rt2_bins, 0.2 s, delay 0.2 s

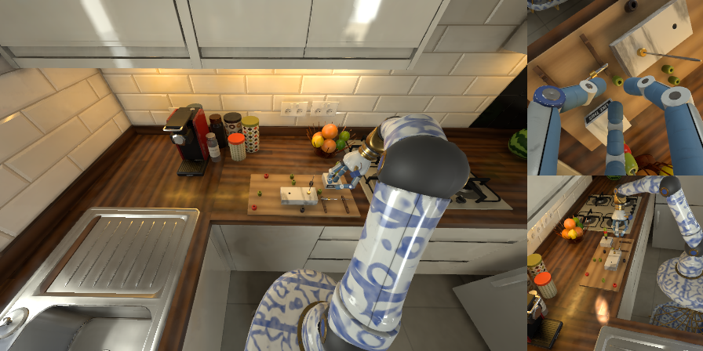R 509 -27 1042, -6 39 -92, 79 59 19, 22, tips 0 -19 147, 16 10 147, -16 10 146. Base. Camera 19 165 1547, 68 12 -72, 18 -98 0

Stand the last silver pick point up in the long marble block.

0 129 120 109 154 131 128 215 128 128 128 128 128 128 128 128 128 128 128 128
